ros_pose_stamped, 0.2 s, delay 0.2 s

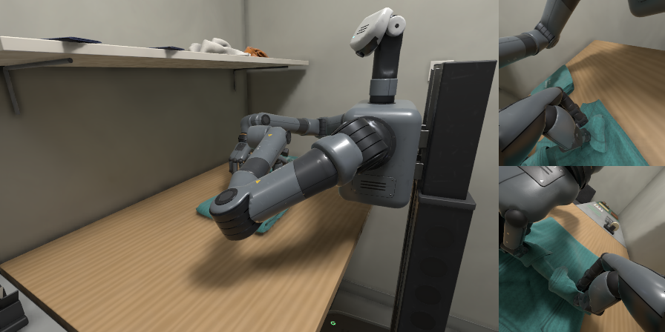R 518 -65 877, -1 0 -100, 9 100 0, 2, tips 16 34 124, 24 51 125, 6 53 125, -13 48 121. L 359 -49 878, -1 0 -100, 9 100 0, 2, tips 15 -31 124, 24 -50 125, 6 -50 125, -13 -49 121. Base. Camera 27 836 1251, 43 -85 -31, -89 -45 -3
right_pose: {position: {x: 0.5180, y: -0.0648, z: 0.8770}, orientation: {x: -0.045, y: -0.999, z: 0.002, w: 0.003}}
right_gripper: {position: 0.0020}
right_thumb: {thumb_x: 0.0157, thumb_y: 0.0338, thumb_z: 0.1240}
right_index: {index_x: 0.0238, index_y: 0.0513, index_z: 0.1251}
right_middle: {middle_x: 0.0056, middle_y: 0.0534, middle_z: 0.1255}
right_ring: {ring_x: -0.0127, ring_y: 0.0482, ring_z: 0.1213}
left_pose: {position: {x: 0.3589, y: -0.0486, z: 0.8776}, orientation: {x: -0.047, y: -0.999, z: 0.002, w: 0.004}}
left_gripper: {position: 0.0025}
left_thumb: {thumb_x: 0.0153, thumb_y: -0.0312, thumb_z: 0.1235}
left_index: {index_x: 0.0237, index_y: -0.0501, index_z: 0.1248}
left_middle: {middle_x: 0.0056, middle_y: -0.0503, middle_z: 0.1250}
left_ring: {ring_x: -0.0127, ring_y: -0.0489, ring_z: 0.1213}
base: {forward: 0.0000, left: 0.0000, turn_left: 0.000}

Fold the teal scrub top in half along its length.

right_pose: {position: {x: 0.5210, y: -0.0395, z: 0.9084}, orientation: {x: -0.045, y: -0.999, z: 0.002, w: 0.003}}
right_gripper: {position: 0.0000}
right_thumb: {thumb_x: 0.0229, thumb_y: 0.0765, thumb_z: 0.1019}
right_index: {index_x: 0.0219, index_y: 0.0260, index_z: 0.1122}
right_middle: {middle_x: 0.0056, middle_y: 0.0389, middle_z: 0.1178}
right_ring: {ring_x: -0.0121, ring_y: 0.0473, ring_z: 0.1214}
left_pose: {position: {x: 0.3621, y: -0.0241, z: 0.9088}, orientation: {x: -0.047, y: -0.999, z: 0.001, w: 0.005}}
left_gripper: {position: 0.0000}
left_thumb: {thumb_x: 0.0223, thumb_y: -0.0731, thumb_z: 0.1033}
left_index: {index_x: 0.0218, index_y: -0.0249, index_z: 0.1113}
left_middle: {middle_x: 0.0056, middle_y: -0.0359, middle_z: 0.1169}
left_ring: {ring_x: -0.0121, ring_y: -0.0473, ring_z: 0.1205}
